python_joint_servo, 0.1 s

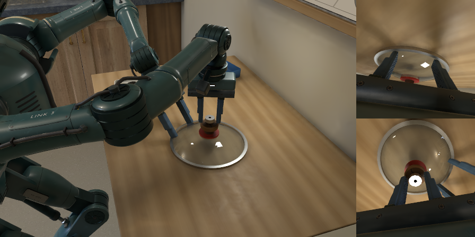R joints 102 9 -91 62 -80 95 155, 549 -33 86, 1 1 -100, -98 21 -1, 34. L joints 110 31 -114 114 -106 47 -129, 481 23 24, 42 -36 -83, 65 76 0, 70. Torso joints 244. Base. Camera 394 -703 551, 9 82 -56, 99 -11 -1
right.servo_j([1.772, 0.165, -1.597, 1.083, -1.400, 1.662, 2.704])
right.gripper.move(0.034)
left.servo_j([1.924, 0.540, -1.985, 1.982, -1.846, 0.816, -2.247])
left.gripper.move(0.070)
torso.move(0.244)
base.move(0.000, 0.000, 0.000)

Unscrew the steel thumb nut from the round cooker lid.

right.servo_j([1.770, 0.154, -1.598, 1.064, -1.399, 1.669, 2.697])
right.gripper.move(0.017)
left.servo_j([1.917, 0.530, -1.994, 1.974, -1.858, 0.821, -2.241])
